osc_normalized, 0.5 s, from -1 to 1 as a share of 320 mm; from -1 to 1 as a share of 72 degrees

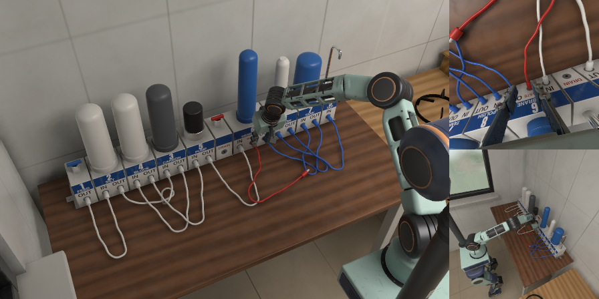R 688 97 96, 33 -2 -94, 6 100 0, 37. Base. Camera -321 665 1298, 62 -26 -74, -40 -92 -1

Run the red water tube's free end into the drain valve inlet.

[-0.258, -0.161, 0.053, 0.010, 0.007, -0.473, 0.47, 0.000, 0.000, 0.000]
